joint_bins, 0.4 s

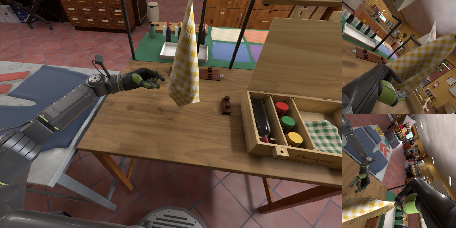R joints 111 16 -68 66 98 -70 -29, 570 27 445, 43 8 -90, 18 97 18, 0, tips 12 40 125, 17 51 125, 6 45 63, -10 43 56, -22 41 51. L joints 45 47 -46 84 142 -45 6, 532 118 184, -28 -96 -7, -96 28 0, 13, tips 15 -27 124, 15 -67 125, 7 -43 74, -10 -40 66, -22 -39 59. Torso joints 369. Base. Head 8 50. Camera 100 12 533, 63 9 -77, 14 -99 0

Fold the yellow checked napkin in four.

128 128 128 128 128 128 128 0 128 128 128 128 128 128 128 128 128 128 128 128 128 128 128 128 128 128 128 128 128 128 34 128 128 128 128 128 128 128 128 128 128 128 128 128 128 128 128 128 128 128 128 128
